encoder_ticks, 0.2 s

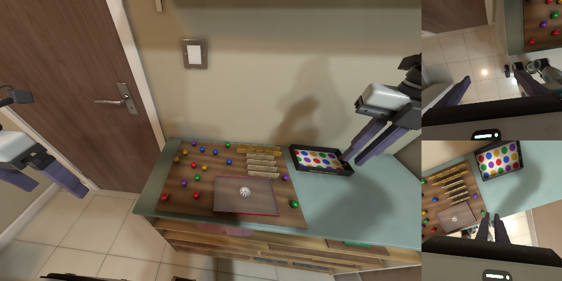R joints 115 62 -96 105 -74 103 -109, 420 -316 237, -1 0 -100, -45 -89 1, 14. L joints 120 98 -96 132 -77 110 -144, 269 400 196, 0 0 -100, 0 -100 0, 128. Torso joints 336. Base. Head 7 44. Camera 152 10 510, 72 9 -69, 12 -99 0
3354,2754,956,3245,1201,3216,808,14,3412,3162,955,3547,1174,3299,414,128,336,0,0,2048,2129,2543

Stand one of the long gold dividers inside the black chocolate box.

3354,2754,956,3247,1201,3214,809,14,3411,3161,955,3546,1174,3299,415,128,336,0,0,2127,2129,2543
